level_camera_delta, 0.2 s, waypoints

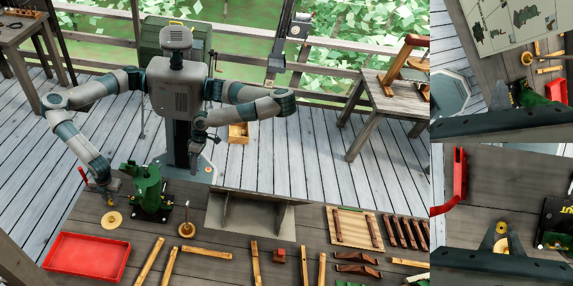R -393 1182 725, 0 100 0, 99 0 -15, 29. L -18 1041 809, -10 94 -33, -26 -34 -90, 0. Base. Camera 1206, 6 72 69, 100 -8 0

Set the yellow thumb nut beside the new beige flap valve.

R500508500500500500471 L500500500500500500500 B500500500
